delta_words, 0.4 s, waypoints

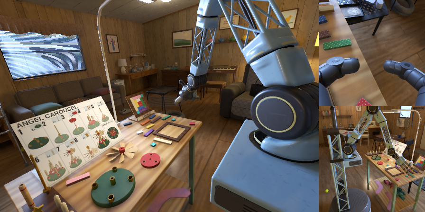R 145 346 1007, -20 69 70, 87 -19 44, 40, tips 0 -33 158, 30 125 157, 0 30 160, -30 125 157. Base. Camera 493, -2 35 94, 100 7 0

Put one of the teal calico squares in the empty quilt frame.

R left 47 down 42 near 1 tipnear 24 ccw 6 tipright 13 close 1t500501500i500500500m500500500r500500500
